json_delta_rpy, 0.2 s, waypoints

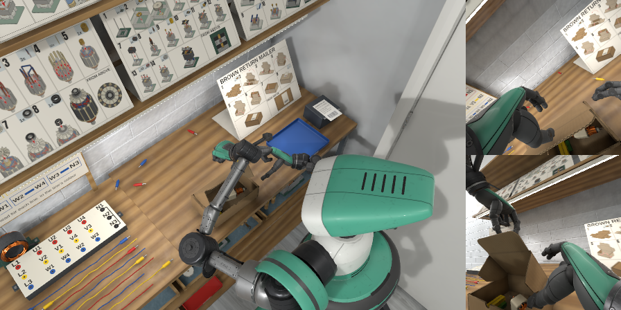R 488 -146 140, 34 85 -40, 80 -4 59, 86, tips 15 -4 125, 24 97 125, 6 97 125, -10 41 66, -21 39 60. L 520 -18 254, 7 0 -100, -100 5 -7, 42, tips 15 -18 124, 23 -75 125, 7 -75 125, -10 -41 66, -21 -39 60. Base. Camera -110 576 1410, 44 -43 -79, -69 -73 1

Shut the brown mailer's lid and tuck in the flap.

{"right": {"position": {"x": 17.3, "y": 41.5, "z": -14.0}, "rotation": {"roll": 0.0, "pitch": 0.6, "yaw": 0.3}, "grip": 0.89, "thumb": {"thumb_x": 0.1, "thumb_y": -0.3, "thumb_z": -0.2}, "index": {"index_x": 0.0, "index_y": -0.1, "index_z": 0.1}, "middle": {"middle_x": 0.0, "middle_y": 0.1, "middle_z": 0.0}, "ring": {"ring_x": 0.0, "ring_y": 0.1, "ring_z": -0.1}, "little": {"little_x": 0.3, "little_y": -0.1, "little_z": 0.0}}, "left": {"position": {"x": -0.1, "y": 2.8, "z": -16.0}, "grip": 0.45, "thumb": {"thumb_x": 0.2, "thumb_y": 0.6, "thumb_z": -0.3}, "ring": {"ring_x": 0.0, "ring_y": 0.0, "ring_z": -0.6}, "little": {"little_x": -0.2, "little_y": -0.4, "little_z": -0.4}}, "base": {"forward": -0.2, "left": 0.0, "turn_left": 0.0}}
